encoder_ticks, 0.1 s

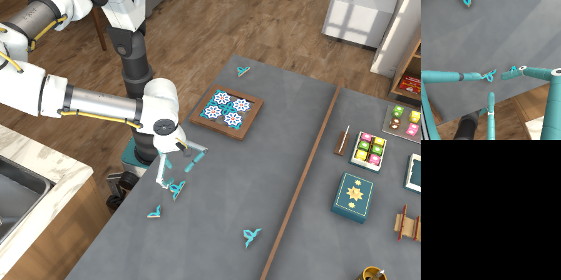R joints 18 98 -40 117 -101 64 0, 345 -455 114, 9 -8 -99, -89 -46 -5, 46, tips 0 -30 167, 26 15 168, -25 15 168. Torso joints 479. Base. Camera 598 -956 967, -18 60 -78, 96 29 0
2253,3158,1588,3377,898,2776,2045,46,0,-30,167,26,15,168,-25,15,168,479,0,0,2048

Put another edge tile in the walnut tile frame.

2249,3124,1582,3350,922,2801,2275,46,0,-30,167,26,15,168,-25,15,168,479,0,0,2048
